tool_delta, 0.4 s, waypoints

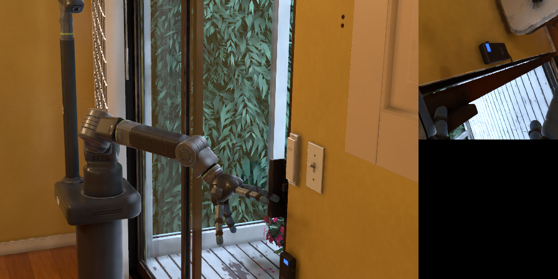R 123 624 1629, 65 70 -30, -33 62 71, 150, tips 0 -113 127, 115 0 129, 0 113 129, -96 -14 140. Camera 1585, 0 24 97, 100 -1 0

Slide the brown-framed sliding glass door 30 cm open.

R466563463487498492500t500499500i500500500m500501500r467519472
